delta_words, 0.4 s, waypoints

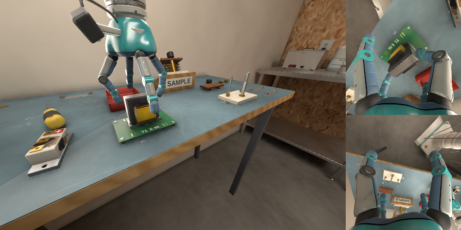R 318 -114 261, 0 100 0, -100 0 -3, 126, tips 0 -73 123, 72 0 123, 0 72 123, -72 0 123. L -71 79 238, 0 100 1, -85 1 -53, 72, tips 0 41 122, 77 0 121, 0 -44 123, -84 0 118. Base. Head -2 28. Camera 157, 0 47 88, 100 0 0

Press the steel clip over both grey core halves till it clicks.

R right 0 L left 12 up 84 near 23 tipaway 0 open 8t500504501i519500488m500497500r489500492 E499500
